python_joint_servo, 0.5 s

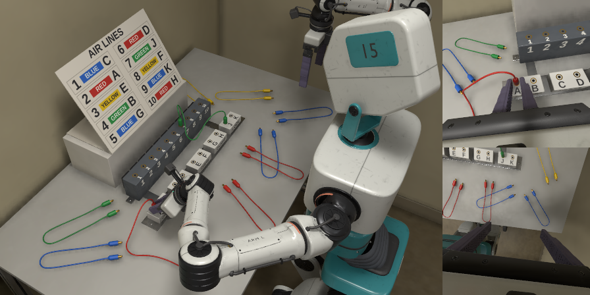R joints -4 122 37 114 -46 102 -139, 306 -316 304, 0 0 -100, 0 -100 0, 128. L joints 105 55 -120 119 -133 57 -99, 556 246 55, 64 0 -77, 1 -100 0, 20. Torso joints 309. Base. Camera -19 857 1173, 34 -60 -72, -87 -50 1
right.servo_j([-0.064, 2.135, 0.653, 1.993, -0.810, 1.774, -2.424])
right.gripper.move(0.128)
left.servo_j([1.829, 0.957, -2.090, 2.069, -2.322, 1.001, -1.721])
left.gripper.move(0.020)
torso.move(0.309)
base.move(0.000, 0.000, 0.000)

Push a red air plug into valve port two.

right.servo_j([-0.063, 2.134, 0.653, 1.994, -0.810, 1.774, -2.423])
left.servo_j([1.897, 1.005, -2.070, 2.139, -2.249, 1.058, -1.766])
left.gripper.move(0.027)
